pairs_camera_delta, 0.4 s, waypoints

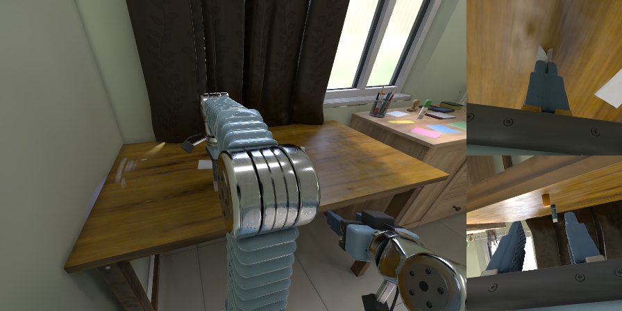R 248 141 408, 9 -2 100, -99 -6 9, 50. L -47 65 597, 0 85 52, -36 -49 79, 2. Camera 1168, 0 -86 -52

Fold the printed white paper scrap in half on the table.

R: position x=+0 y=+0 z=+0 rotation rx=+0.1 ry=+0.0 rz=+0.0 | L: position x=+4 y=+1 z=-11 rotation rx=+16.9 ry=-3.4 rz=+5.7 grip=-1
